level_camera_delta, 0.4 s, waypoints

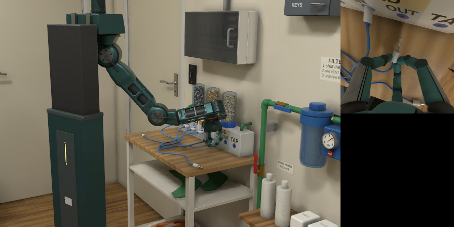R 203 610 1968, 4 97 26, 23 24 -94, 7, tips 0 -21 153, 6 4 149, -6 3 148. Base. Camera 662, 0 23 97, 100 0 0

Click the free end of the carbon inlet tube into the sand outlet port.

R501502506503491500517t500533481i473484476m526485477 B500500500
